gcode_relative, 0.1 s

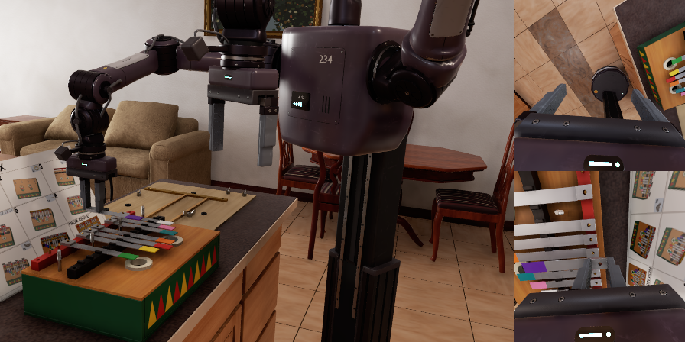R 509 -347 178, 0 0 -100, 54 -84 0, 26. L 478 186 410, 0 0 -100, 0 -100 0, 110. Base. Camera 897 737 548, -62 -75 -24, -78 63 5

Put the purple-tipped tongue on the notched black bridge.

T1 G91 G1 X19.1 Y15.7 Z0.1 A0.0 B0.0 C0.0 S0.0
